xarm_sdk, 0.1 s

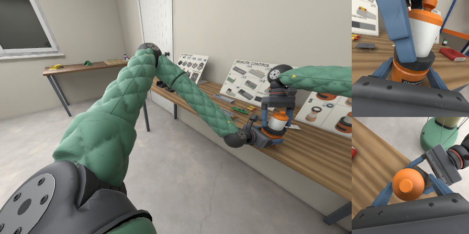R 756 36 101, -34 -30 -89, -67 74 0, 92. L 750 36 42, 84 -52 -16, -53 -85 0, 83. Base. Camera 129 63 426, 62 57 -54, 67 -74 -1
right.set_servo_cartesian([755.7, 36.0, 100.6, 180.0, -26.7, -138.1])
right.set_gripper_position(711)
left.set_servo_cartesian([750.3, 36.5, 42.2, 179.0, -80.5, -30.7])
left.set_gripper_position(643)
base.move(0.0, 0.0, 0.0)

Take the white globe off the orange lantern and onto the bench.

right.set_servo_cartesian([756.0, 36.1, 116.1, 180.0, -26.8, -147.6])
left.set_servo_cartesian([750.4, 35.9, 41.9, 178.6, -80.3, -30.5])
left.set_gripper_position(567)
